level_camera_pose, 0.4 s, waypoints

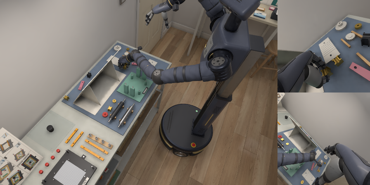R 130 675 949, 0 100 0, -97 0 25, 96, tips 15 -12 123, 21 106 124, 4 106 125, -13 107 122, -28 104 102. L -73 1148 1056, 0 100 0, 87 0 -49, 16, tips 15 -27 124, 21 -58 126, 4 -59 125, -12 -52 122, -28 -54 109. Base. Camera 1194, 3 82 57, 100 -4 0
R532669487500600500403500525096t500500500i500500500m500500500r500500500l500500500 L482787514500600500587500451016t500500500i500500500m500500500r500500500l500500500 B500500500

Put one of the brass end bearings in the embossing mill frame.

R533669487 L492773497499600500554501416001t501488497i499508497m500503498
